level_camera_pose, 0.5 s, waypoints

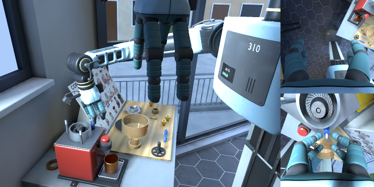R -157 404 662, 16 98 12, -55 -1 83, 23, tips 19 -19 131, 19 19 131, -19 19 131, -19 -19 131. L 27 99 292, 0 100 0, -17 0 99, 112, tips 19 66 131, 19 -66 131, -19 -66 131, -19 66 131. Base. Camera 605, 1 42 91, 100 -3 0
R461601415516598512445499583023t500500500i500500500m500500500r500500500 L507525323500600500483500599112t500500500i500500500m500500500r500500500 B500500500

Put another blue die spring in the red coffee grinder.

R475589427517598510452499588027t500498500i500502500m500502500r500498500
